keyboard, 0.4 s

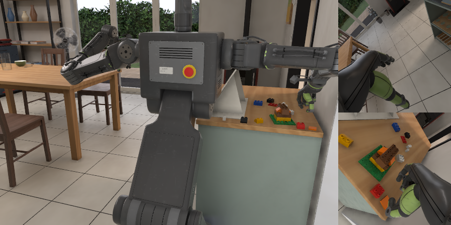R 602 375 1162, 13 99 -3, 0 3 100, 27, tips 16 18 107, 16 76 108, 6 43 74, -10 40 66, -21 40 59. L -252 237 1530, 0 100 0, -32 0 -95, 96, tips 15 12 123, 21 -106 124, 4 -106 125, -13 -107 122, -28 -104 102. Base. Camera 1265, 0 31 95, 100 0 0

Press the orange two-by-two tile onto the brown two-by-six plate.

R> d23 f19 s8 e16 l2 x1
